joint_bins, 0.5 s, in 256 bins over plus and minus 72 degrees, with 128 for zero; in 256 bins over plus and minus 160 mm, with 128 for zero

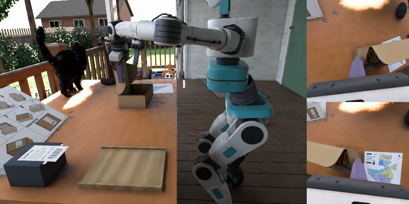R joints 82 21 -63 74 -97 92 -136, 574 -57 164, 11 32 -94, 12 -94 -31, 0. L joints 104 49 -99 88 -73 74 -139, 550 216 163, 16 -30 -94, 4 -95 31, 0. Torso joints 275. Base. Camera 127 1146 413, 25 -90 -35, -97 -25 -5

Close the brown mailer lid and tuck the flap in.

133 115 125 109 125 127 122 0 129 116 125 115 129 129 127 0 127 128 128 128
